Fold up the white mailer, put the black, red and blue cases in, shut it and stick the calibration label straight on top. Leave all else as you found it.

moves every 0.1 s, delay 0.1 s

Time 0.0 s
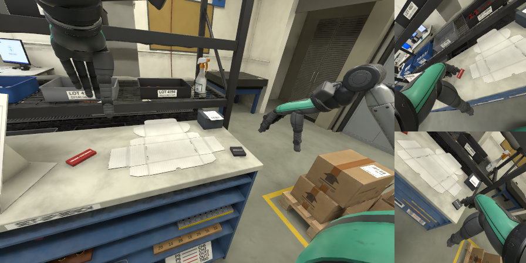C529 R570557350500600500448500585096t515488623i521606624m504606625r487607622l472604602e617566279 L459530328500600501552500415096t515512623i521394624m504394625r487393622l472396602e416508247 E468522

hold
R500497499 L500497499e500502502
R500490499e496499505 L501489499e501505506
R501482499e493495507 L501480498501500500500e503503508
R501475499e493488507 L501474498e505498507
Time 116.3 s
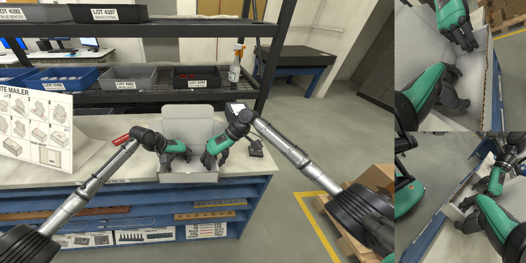C539 R522619347504600502402504481028t515533624i524575626m506576625r490540567l478539560e589585287 L485626353499600501420500440065t515494625i523414625m506413625r490460565l479461558e423591269 E492536

Rt500504500
hold
Rt500504500
R500502501t500507497i499494499m500497499r500500499l500500499
Rt502521490i499486497m500489497r500500497l501500497
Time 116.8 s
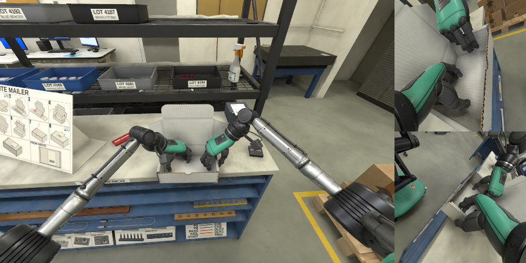C539 R522619347505600502402505480023t515538625i524576626m506576625r490540567l478539560e589585287 L485626353499600501420500440065t515494625i523414625m506413625r490460565l479461558e423591269 E492536

Rt504533482i498479495m499483495
Rt505535480i498477494m499484495r500500497l501501497
Rr500500497l501500497
Rt505535480r500500497l501500498
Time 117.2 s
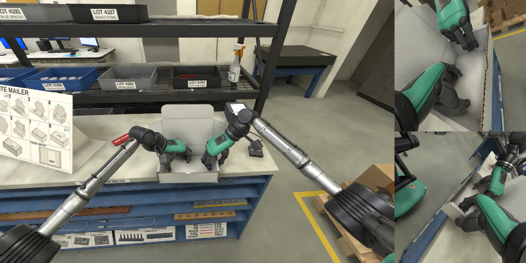C539 R522619347504600502402505480016t515540623i524573625m506571624r490540563l479539557e589585287 L485626353499600501420500440065t515494625i523414625m506413625r490460565l479461558e423591269 E492536

Rr500500497l500500498
Ri498483495m500490496r500500497l500500498
hold
Rm500494498r500501497l500501498
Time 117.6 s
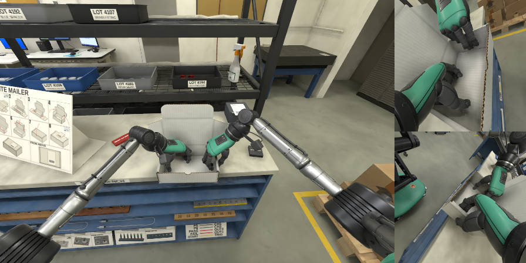C539 R523620347505600502402505480009t515542623i523568624m506565622r490540560l479540554e589585287 L485626353499600501420500440065t514494625i523415625m506413625r490460565l479461558e423591269 E492536

hold
hold
Rr499501499l500501499
hold
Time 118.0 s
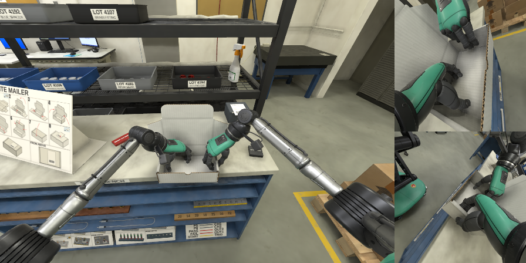C539 R523620347505600502402506480006t515544622i523566624m506564622r490542557l479540552e589585287 L485626353499600501420500440065t514494625i523415625m506413625r490460565l479461558e423591269 E492536

Rr500501499l500501499
hold
Rt505532481i499486496m499493498
Rt505533481
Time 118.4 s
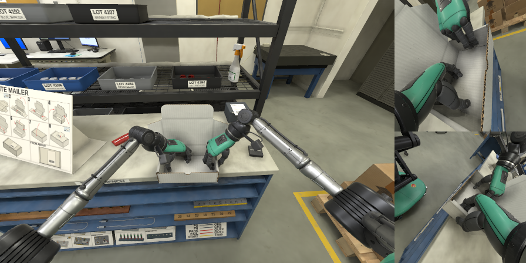C539 R523620347506600502402506480004t515545622i523565624m506563622r490543556l478542551e589585287 L485626353499600501420500440065t514494625i523415625m506413625r490460565l479461558e423591269 E492536

hold
R496500501
Rm500493497
R496503501
R496506501
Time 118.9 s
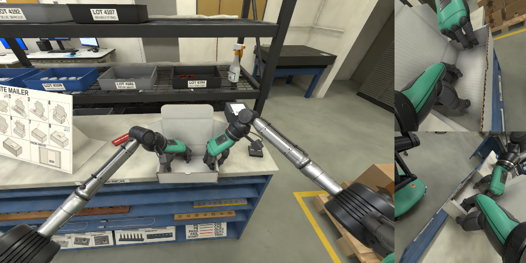C539 R523620347505600502402506480003t516545622i524565624m505563622r490543556l478542551e589585287 L485626353499600501420500440065t514494625i523415625m506413625r490460565l479461558e423591269 E492536

R496508501
R496511501
R496513501
R496514501i498485495m500492496
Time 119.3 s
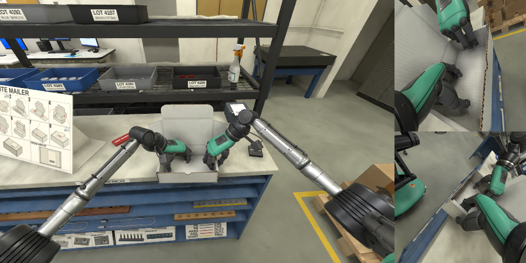C538 R523620348505600503402505480003t516545623i524565624m506562622r490543556l478542551e589585287 L485626353499600501420500440065t514494625i523415625m506413625r490460565l479461558e423591269 E492536

R496515501
hold
R497516500
hold
hold
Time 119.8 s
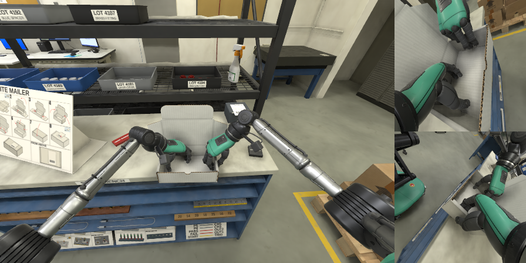C538 R523620348504600504402505480003t516545623i524565624m506562622r490544555l478542551e589585287 L485626353499600501420500440066t513494625i523414625m506412625r490460565l479461558e423591269 E492536

R498506501499500500500 L498500500
R500498502499499500500 L498487500
R500497502 L499468501
R500497502 L497454500t501501499i500499500m500499500r500500502l500500501
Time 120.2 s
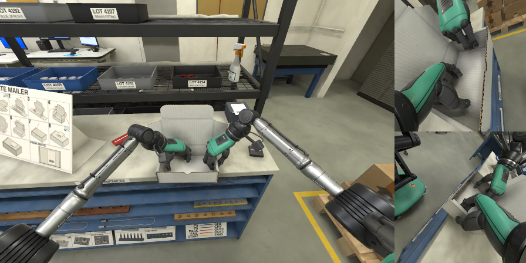C539 R523619347505600503402505479003t516546622i524566624m506563622r490543556l478542551e590585286 L485623351499600501420499440067t514494625i523413625m506412625r490460565l479461558e422591268 E492536

R500498506t503525487i498487496m500493498 L488453493500496500500
R499499513t502521490i498489497m500495499 L475461487500491500500t500501500r500500501
R498500518m500495498 L463471483500487500500
R497500520m499494497 L458479482500486500500
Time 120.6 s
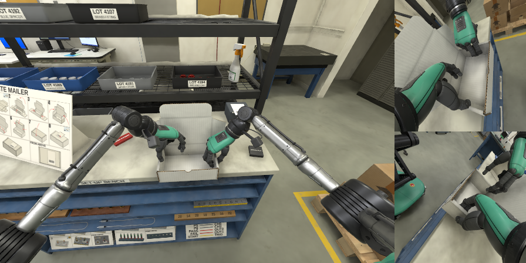C539 R523619351504600503402505479004t516546623i524566625m506564623r490543556l478542551e587584288 L478606349499600501425500434069t515495624i523412625m506411625r490460566l478461559e417587269 E492536

R498500520t503525486i498487496m499492496 L462485483499487500500
R499501519t503523488m499493497 L471489486499489500500
R499502519t504526485i498486495m500491496 L484493492
R499502517501499500500t504529482i498484494m500489495
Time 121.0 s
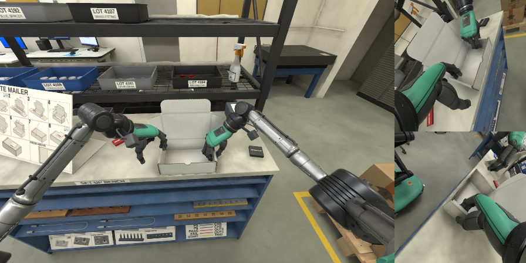C539 R523619358504600503402505479004t516546623i523567625m505564623r490543556l478542551e583581293 L465599342500600501437501422069t515495625i523412625m506411625r490460566l478461559e408587261 E492536

R499502511t505531481i499483494
R500502505500500500500t504529484 L500501500
Rt503523488i499486496m500492497
Rt503527485i498484495m500490496
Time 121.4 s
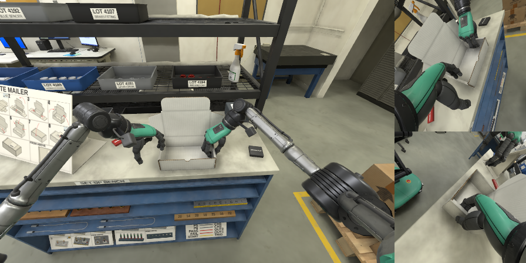C539 R522620362504600503403505478003t516546623i524566624m506564623r490543556l478542551e579579296 L464599342499600501437500422069t515495625i523412625m506411625r490460566l478461559e407587260 E492536

Rt504531482i497482494m499488495
Rt504532481
hold
L499500499
Rm500487494
hold
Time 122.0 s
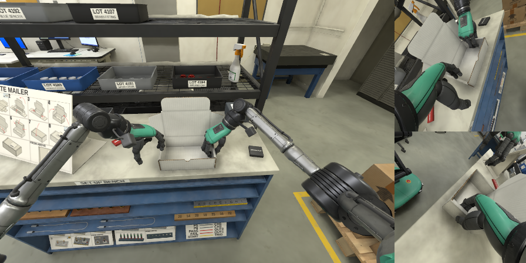C539 R522620363504600503403505478003t516547623i523566624m505564623r490543556l478542551e579579296 L464599342499600501437500422069t515495625i523412625m506411625r490460566l478461559e407587260 E492536

hold
R511499501500507500500t503525487i499486496m500490496 L500499501t500498500i500504501m500503501
R522496502500514500500t501509497i500495499m500497499 Lt500493500i500510501m500509501
R535492503500522501500t500499500i500501500m500501500 L500497500t500489500i500512500m500512500
R542489502500527501500t500499500 L501497500t500489500i500510500m500512500
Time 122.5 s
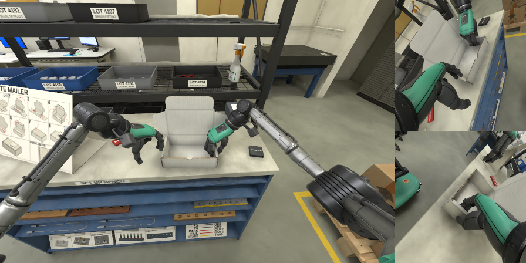C539 R526619363505600503401505487004t516546623i523567625m506564623r490543556l478542551e583580293 L464599342499600501437500422062t515493625i523416626m506415626r490460566l478461559e407587260 E492536

R548487503500531501500t500499500i499502500m500501500 L501498503500506501500t500491500i500505500m500505500
R549487503501531501500t500499499i500503500m500501499 L502500506500513501500t500497500i500503500m500503500
R549487504501531501500t500493499i500506500m500505500r500499501l500499501 L503502511499520501500t500497500
R548488504500531501500t500477500i501512501m500514501r500498504 L503503515499525501500t500497499i500503499m500503499
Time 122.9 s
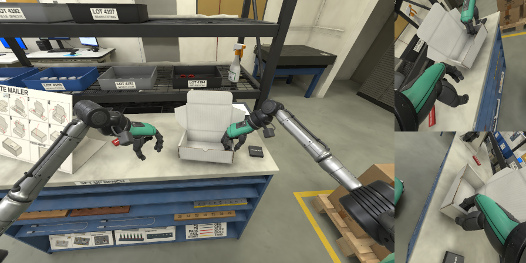C539 R544614364504600502404503527010t515543624i523569625m506567623r490543556l478542551e597581284 L464598343498600501431499427041t515481625i523426626m506425625r490460566l478461559e407586262 E492536

R548488504500531501500t500470501i500516501m500520502l501498505 L503504517499529501500t500498500i501500500m500501500
R548488503500531501500t500473501i500518500m500520501r500499507l501499504 L504503517500530501500i500499500
R549487503500531501500t500480501i500517500m500518501r500499505 L504503516500530501500i500499500
R549487504500531501500t500483500i500514500m500516500r500499504l500500502 L503503516499530502500
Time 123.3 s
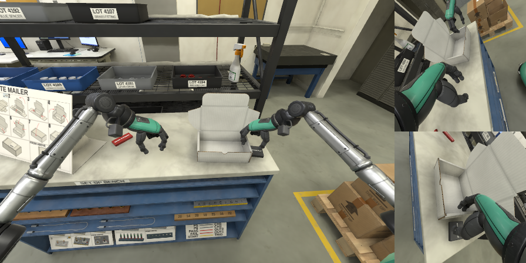C539 R561610365503600501420502560050t515519624i523584626m506585625r490541560l478540554e608578274 L465600348497600500412497453037t515479624i524427625m506427625r490460566l478461559e412581271 E492536

R549488504501531500500t500484500i500510500m500514500r500500502 L502503515499530502500
R548488504501531500500i500507499m500508500r500500502l500500502 L499503510500526501500
R547488503500531500500m500502500l500500502 L487501490500510500500
R545487503500530501500i500501500m500497500 L475499469501492500500
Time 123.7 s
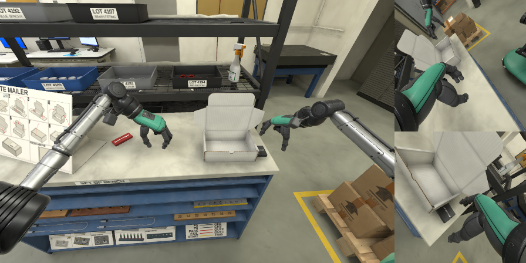C539 R583605367501600501458500591095t515494625i523603625m506606625r490540565l478540557e616574266 L466601355495600500400495497038t515479625i524427625m506427625r490460566l478461559e420573281 E492536

R537489501500525500500i500498501m500496500l500500501 L467497455501481499500
R528491500500519500500i500497501m500496500l501500501 L467496452501477499500
R516495500500511500500i500496500m500497500 L468497453500476498500
Rm500498500 L470498454499476498500
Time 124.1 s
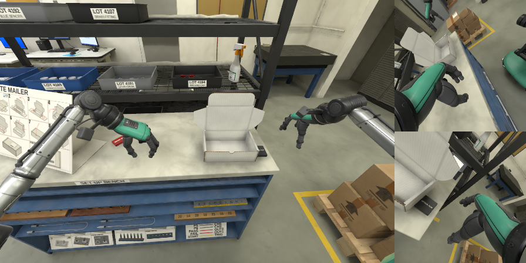C539 R598600368499600500493500600094t515493624i523602625m506603625r490540566l478540559e620570263 L455600341495600501402496479038t515479625i524427625m506427625r490460566l478461559e405580266 E492536

R501501501500500499500i500500499 L470497454499476498500
Ri501504498 L469497454500477499500
L470497457500478499500
L473498460500480499500
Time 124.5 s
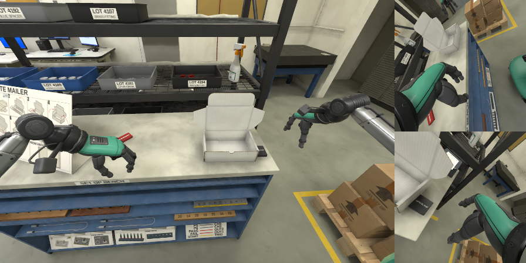C539 R600600368500600500496500600090t515493624i523596627m506601625r490540566l479540559e619570263 L443599322498600501414498448038t515479625i524427625m506427625r490460566l478461559e390580240 E492536

L477497465499482499500
L481498470499485499500
L487499480499490500500
L493500490499495500500
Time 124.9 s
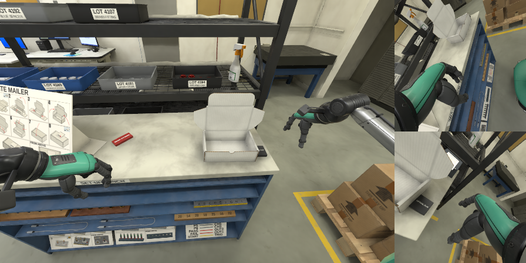C539 R600600368500600500496500600091t515493624i524597627m506601625r490540566l479540559e620570263 L433598308499600501430500428038t515479625i524427625m506427625r490460566l478461559e383573218 E492536

hold
hold
hold
hold
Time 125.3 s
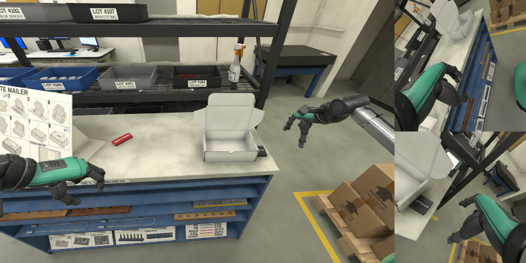C539 R600600368500600500496500600091t515493624i524597627m506601625r490540566l479540559e620570263 L432598305499600501433500425038t515479625i524427625m506427625r490460566l478461559e384573214 E492536

hold
R500499499 L500500499
R500498498
R500499498
hold
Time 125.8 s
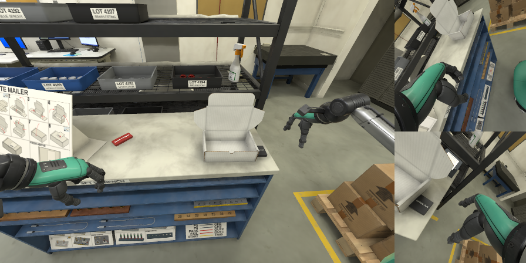C539 R600600368500600500496500600091t515493624i524597627m506601625r490540566l479540559e620570263 L432598305499600500433500426038t515479625i524427625m506427625r490460566l478461559e384573214 E492536

hold
hold
E493502
E471507
E440514
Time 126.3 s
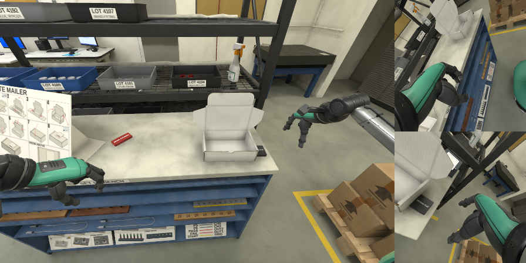C539 R598600369500600500495500600091t515493624i524597627m506601625r490540566l479540559e620570264 L431598304499600500434500425038t515479625i524427625m506427625r490460566l478461559e384573213 E491536

E414520
E408522
E425518
hold
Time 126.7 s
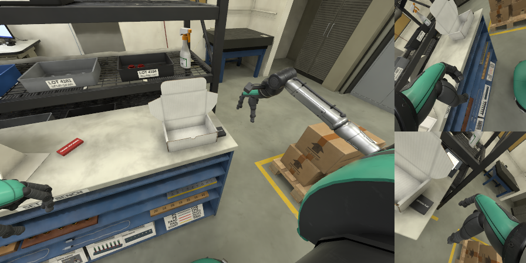C543 R551598392500600500464500593091t515493624i524597627m506601625r490540566l479540559e603568299 L411597279499600500461500408038t515479625i524427625m506427625r490460566l478461559e395572177 E473540

hold
hold
hold
hold
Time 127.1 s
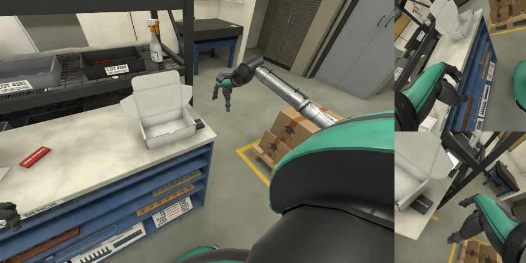C544 R532598396500600500454500589091t515493624i524597627m506601625r490540566l479540559e595568310 L407596268499600500471500404038t515479625i524427625m506427625r490460566l478461559e402571166 E467542

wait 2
B502503499
B506513496
B512527493
B517540489
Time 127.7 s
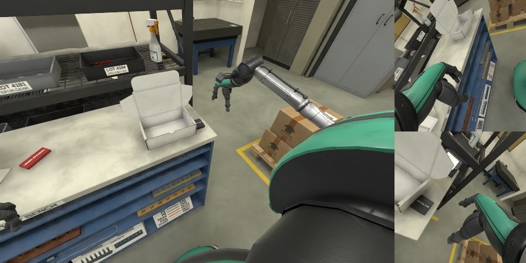C544 R531598396499600500454499589091t515493624i524597627m506601625r490540566l479540559e594568310 L406595268498600500471499404038t515479625i524427625m506427625r490460566l478461559e401571165 E467542

B522550487
B524556485
B525557485
L501499500 B523552485
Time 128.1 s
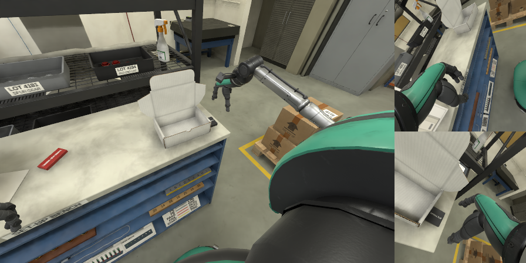C544 R532598397500600500454500589091t515493624i524597627m506601625r490540566l479540559e598568311 L407596268499600500471500404038t515479625i524427625m506427625r490460566l478461559e406571166 E467542

B520544488
B514532491
B508519495
hold
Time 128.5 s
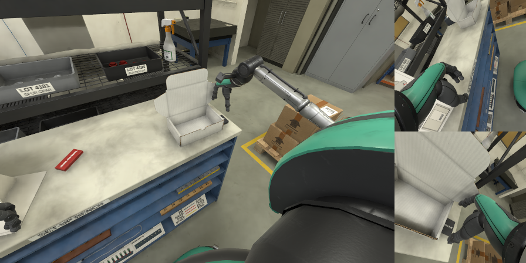C544 R533598397500600500454500589091t515493624i524597627m506601625r490540566l479540559e597568310 L407596268500600500471500404038t515479625i524427625m506427625r490460566l478461559e405571165 E467542

hold
hold
hold
hold
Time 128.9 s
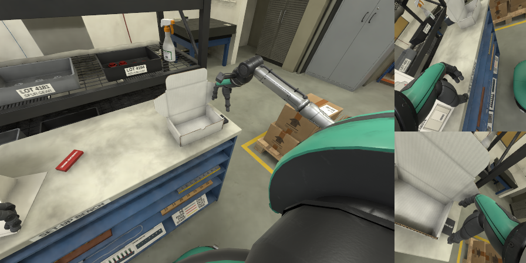C544 R532598396500600500454500589091t515493624i524597627m506601625r490540566l479540559e594568310 L406596268499600500471500404038t515479625i524427625m506427625r490460566l478461559e401571165 E467542

hold
hold
hold
hold
